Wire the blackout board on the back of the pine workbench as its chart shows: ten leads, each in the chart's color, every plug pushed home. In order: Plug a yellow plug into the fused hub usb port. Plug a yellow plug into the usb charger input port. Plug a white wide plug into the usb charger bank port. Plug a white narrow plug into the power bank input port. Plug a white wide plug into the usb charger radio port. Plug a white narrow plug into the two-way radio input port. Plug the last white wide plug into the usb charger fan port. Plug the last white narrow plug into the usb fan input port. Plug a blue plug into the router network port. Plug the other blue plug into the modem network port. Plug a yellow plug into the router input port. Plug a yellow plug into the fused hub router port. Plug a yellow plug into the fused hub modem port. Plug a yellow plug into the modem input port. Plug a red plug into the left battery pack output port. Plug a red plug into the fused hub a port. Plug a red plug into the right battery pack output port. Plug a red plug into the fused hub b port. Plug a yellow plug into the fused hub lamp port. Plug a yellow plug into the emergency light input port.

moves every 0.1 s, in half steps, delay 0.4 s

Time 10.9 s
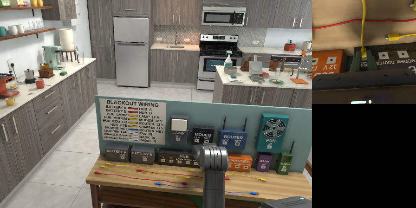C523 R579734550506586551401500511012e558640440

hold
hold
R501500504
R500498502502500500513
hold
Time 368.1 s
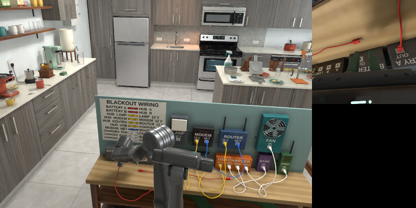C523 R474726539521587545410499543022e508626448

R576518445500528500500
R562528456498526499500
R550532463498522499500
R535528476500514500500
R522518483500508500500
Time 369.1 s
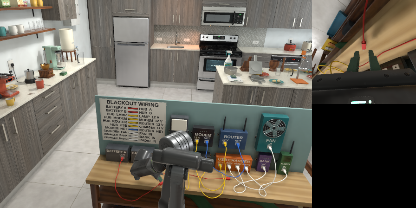C523 R507734516538587533435499576022e520624437

hold
R501500502
R501502504
hold
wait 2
R503506503501504498500
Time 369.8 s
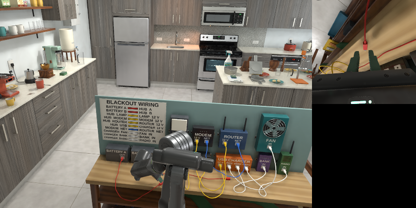C523 R508734516538587532436499577022e520624437

R507516509503506495500
R510528512504508493500
R511534511506510492500
R508532508505508495500
R503526503501504498500
R502518499
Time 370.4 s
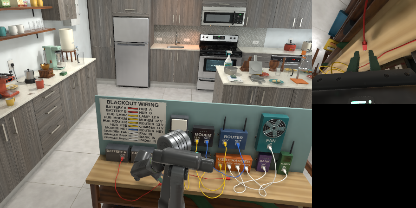C523 R508736517540586532438500578022e517624440

R502512499
R502506499
hold
R500502500500500500478
hold
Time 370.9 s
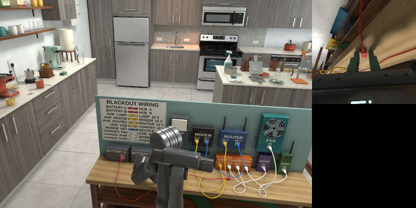C523 R510743519546583532442500582022e511625448

hold
hold
R502502499
hold
hold
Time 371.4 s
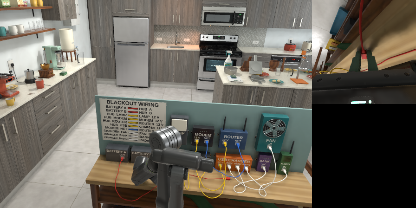C523 R510744519546583532442500582012e510625449

R502490499
R502476499
R501456502500496500500
R502444508500492500500
R502452522499478502500
R502468537499464502500
R503482549499454502500
R503488555497446503500
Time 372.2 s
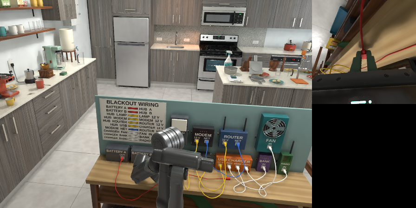C523 R510739519545583533441500581012e513625445

R503492555496444501500
R502494553498444501500
R502498553499446502500
R502504553496452501500
R503514549498466501500
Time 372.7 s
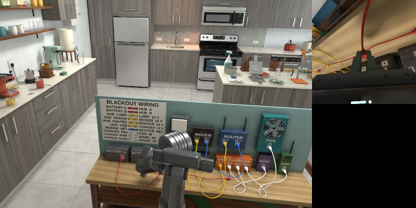C523 R510731529530585544417500556012e520624438

R504524543500480500500
R503522532500490500500
R502514520
R502506508
hold
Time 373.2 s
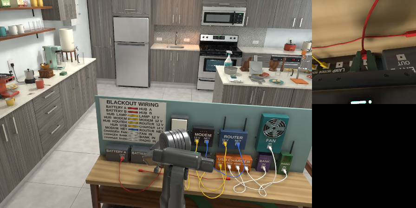C523 R511732543508586550401500516012e519624444

hold
hold
R500500500
R501500502
R502500516
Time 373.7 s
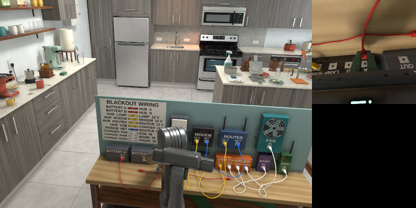C523 R511735548505586550401500511012e517625450

R506498529
R505500532
R504500528
R505498524
R503498520
R502498516
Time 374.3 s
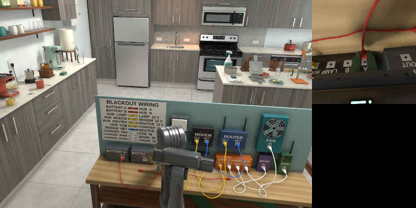C523 R512736553505587550401500511012e516626454

R502500514
R501502518502500499500
R502502520
hold
R501502512
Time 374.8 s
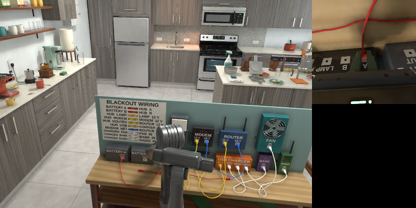C523 R513736558505587549401500511012e515627458

hold
hold
R500500506
R499500502502500499513
hold
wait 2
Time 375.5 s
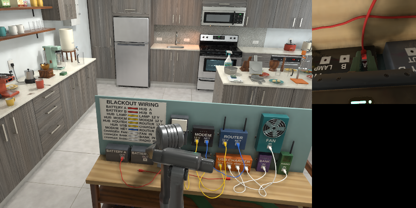C523 R513736560506587550401500511012e515627460

hold
R501498498
hold
hold
hold
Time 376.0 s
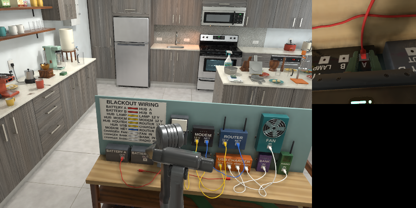C523 R513736560506586550401500511025e515627460

hold
hold
R501498498
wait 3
R500490492500500500497
R498478484500500500497
R494462477500496500500
R490454472500490500500
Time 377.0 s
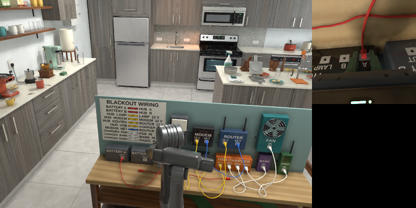C523 R513736560506586550401500511025e515627460

R480460474500478500500
R472476481498466501500
R466490489498456501500
R460498492500450500500
R459500493500446500500
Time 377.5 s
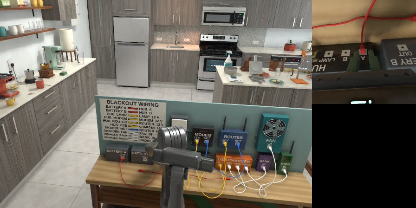C523 R510727554502586551400500503022e518625449

R460500492498446501500
R460500492498446501500
R460502490500446500500
R462506490500446500500
R464510489500446500500
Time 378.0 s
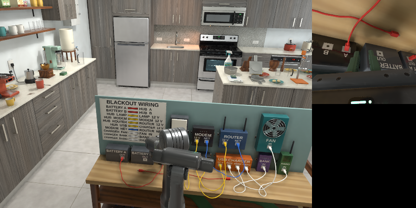C523 R500726552480587546409500459022e518625447

R466514491500446500500
R468516488498448501500
R470518488498448501500
R470518490501448502500
R472518489500448500500
